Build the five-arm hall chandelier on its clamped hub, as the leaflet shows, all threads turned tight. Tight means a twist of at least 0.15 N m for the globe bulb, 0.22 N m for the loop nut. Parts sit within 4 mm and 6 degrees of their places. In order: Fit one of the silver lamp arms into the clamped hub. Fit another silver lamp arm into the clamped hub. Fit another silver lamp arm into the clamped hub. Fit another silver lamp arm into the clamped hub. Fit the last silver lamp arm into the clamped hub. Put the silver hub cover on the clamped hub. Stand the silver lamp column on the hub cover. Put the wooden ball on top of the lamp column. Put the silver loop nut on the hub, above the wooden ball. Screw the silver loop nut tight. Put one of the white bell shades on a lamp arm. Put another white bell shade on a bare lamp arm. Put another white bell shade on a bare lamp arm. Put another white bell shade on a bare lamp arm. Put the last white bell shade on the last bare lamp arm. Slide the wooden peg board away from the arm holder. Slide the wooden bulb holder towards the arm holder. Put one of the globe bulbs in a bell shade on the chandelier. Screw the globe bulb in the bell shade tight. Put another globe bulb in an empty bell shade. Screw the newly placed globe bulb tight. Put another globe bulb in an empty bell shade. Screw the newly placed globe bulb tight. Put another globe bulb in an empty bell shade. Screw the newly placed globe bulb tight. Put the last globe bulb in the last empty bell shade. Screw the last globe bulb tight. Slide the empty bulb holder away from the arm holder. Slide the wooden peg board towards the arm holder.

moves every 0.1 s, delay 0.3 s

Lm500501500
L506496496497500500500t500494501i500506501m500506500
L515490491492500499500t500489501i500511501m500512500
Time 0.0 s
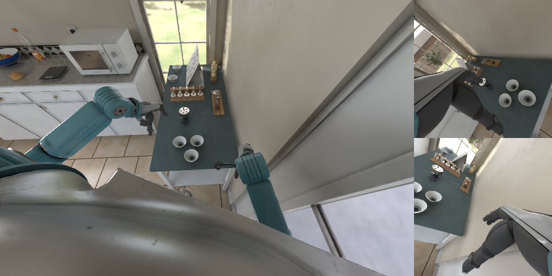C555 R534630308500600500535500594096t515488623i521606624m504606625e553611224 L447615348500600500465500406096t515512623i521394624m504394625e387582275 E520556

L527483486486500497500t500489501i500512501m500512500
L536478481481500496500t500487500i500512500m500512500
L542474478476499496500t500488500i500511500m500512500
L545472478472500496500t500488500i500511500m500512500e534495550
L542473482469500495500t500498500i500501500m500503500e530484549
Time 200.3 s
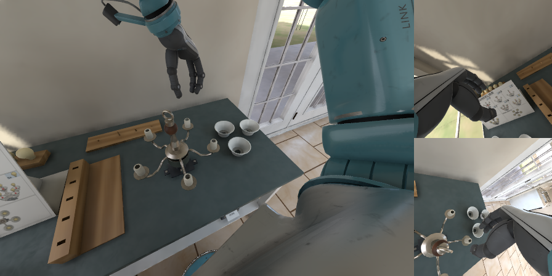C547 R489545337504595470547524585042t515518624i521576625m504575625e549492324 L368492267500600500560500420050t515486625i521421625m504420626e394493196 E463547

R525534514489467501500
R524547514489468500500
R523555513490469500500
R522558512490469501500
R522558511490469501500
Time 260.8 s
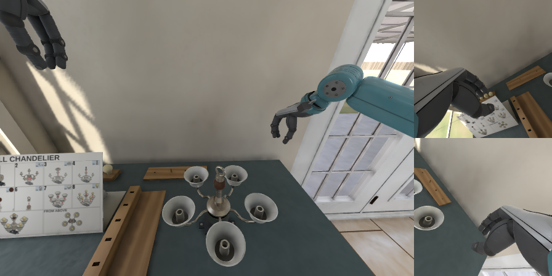C528 R567558362500600501474499596030t515524625i521569625m504569625e618538287 L428498323500600500527500404030t516476624i521431625m504431625e405503258 E484528

R500486501e494495504 L500486502e506490506
R499495501e494503505 L499494502
Re495506505 L499500502
R500501501
R500498501500500500500
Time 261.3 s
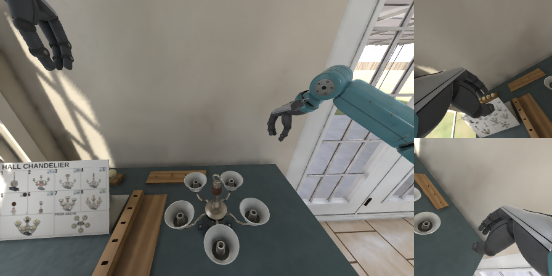C528 R566560366500600501473499596030t515524625i521569625m504569625e614545293 L426500328500600500527500404030t516476624i521431625m504431625e408507265 E484528

L501498499
R500500499
B500500503
R500500500 B502501511
B503502522
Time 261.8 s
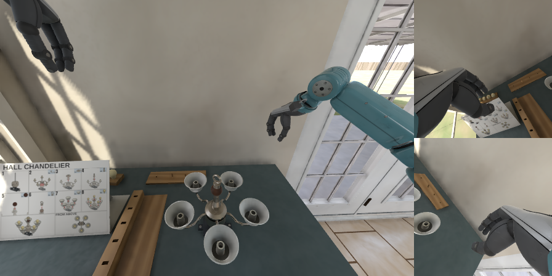C528 R566560366500600500474500596030t515524625i521569625m504569625e613546293 L426500328500600500527500404030t516476624i521431625m504431625e408507265 E484528

B505503535
B507503546
B508504556
B509505563
B510506569
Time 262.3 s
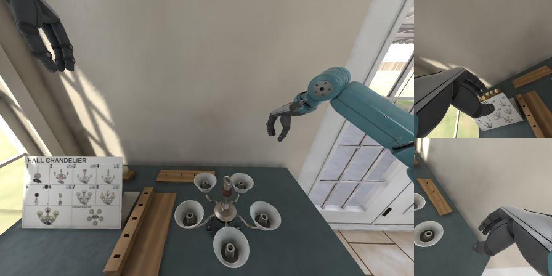C528 R566559366500600500473500596030t515524625i521569625m504569625e613546294 L426500328500600500527500404030t516476624i521431625m504431625e408507265 E484528

B510506573
B510506575
B510506575
B510506572
B510506567
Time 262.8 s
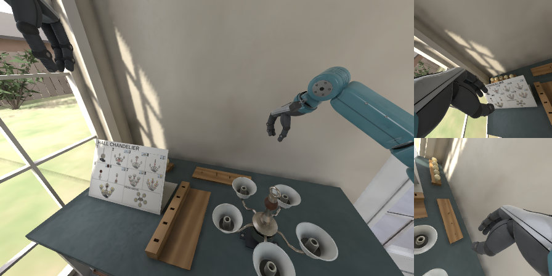C528 R566560366500600500473500596030t515524625i521569625m504569625e613546293 L426500328500600500527500404030t516476624i521431625m504431625e408507265 E484528

B509505560
R501500500500500500500 B507504551
B505503541
B504502530
B503501518
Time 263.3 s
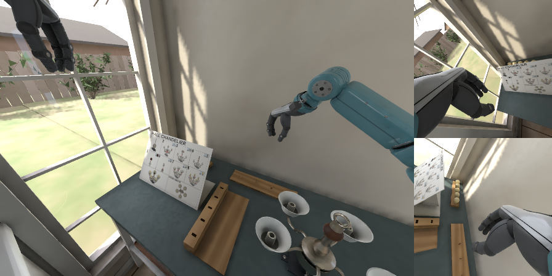C528 R566560366500600500474500596030t515524625i521569625m504569625e614546293 L426500328500600500527500404030t516476624i521431625m504431625e409507265 E484528

hold
hold
hold
hold
R499500500
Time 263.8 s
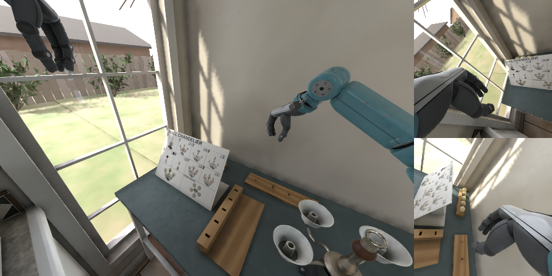C528 R566560366500600500474500596030t515524625i521569625m504569625e613546293 L426500328500600500527500404030t516476624i521431625m504431625e408507265 E484528

hold
hold
R499492499499498498500t500498500i500502500m500502500
R497485498498494495500
R494490498496486489500
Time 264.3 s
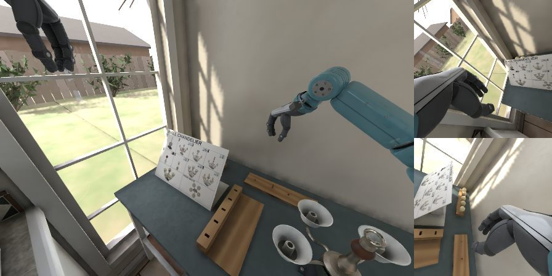C528 R566559366500600500473500596030t515524625i521569625m504569625e613546294 L426500328500600500527500404030t516476624i521431625m504431625e408507265 E484528

R494501497494478483500
R493509497493474480500
R493513497492473480500
R493516496492473480500
R493518495492473479500
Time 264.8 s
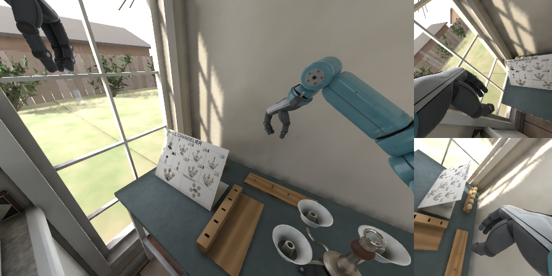C528 R564558364527596495445519581033t515522625i521571625m504571625e606543300 L426500328500600500527500404030t516476624i521431625m504431625e408507265 E484528

R493519494493473479500
R492519494493473479500
R493520494492473479500
R494519494492473479500e489496506
R495519495492473480500e492492504
